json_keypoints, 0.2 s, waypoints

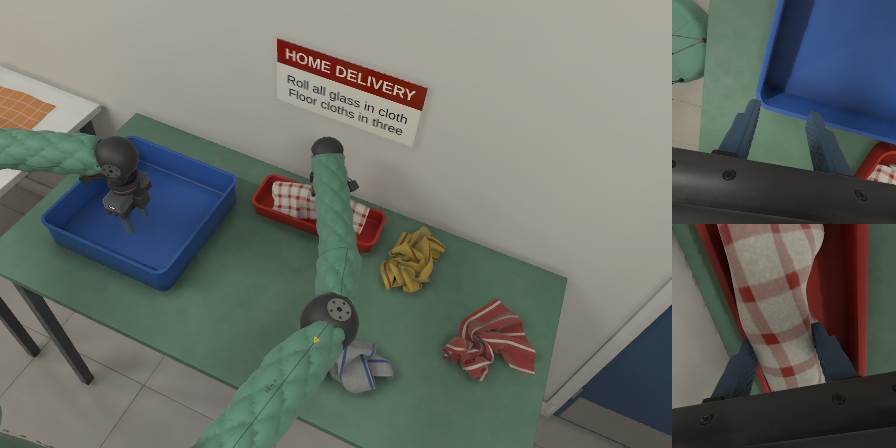R 1082 -34 941, 14 2 -99, -98 -11 -14, 52. L 659 261 1094, 0 0 -100, 99 14 0, 46. Camera 116 -472 2140, 58 24 -78, 47 -88 8
{"right": {"points": [1065.3, -35.9, 1060.2, 1117.4, -29.9, 946.4, 1046.2, -37.9, 936.4]}, "left": {"points": [659.1, 260.7, 1213.8, 691.5, 265.7, 1093.8, 626.5, 256.3, 1093.8]}}

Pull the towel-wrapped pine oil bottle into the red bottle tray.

{"right": {"points": [1065.9, -35.4, 1055.8, 1115.5, -29.5, 941.7, 1049.6, -36.9, 932.3]}, "left": {"points": [659.1, 260.6, 1213.9, 691.5, 265.6, 1093.9, 626.4, 256.1, 1093.9]}}
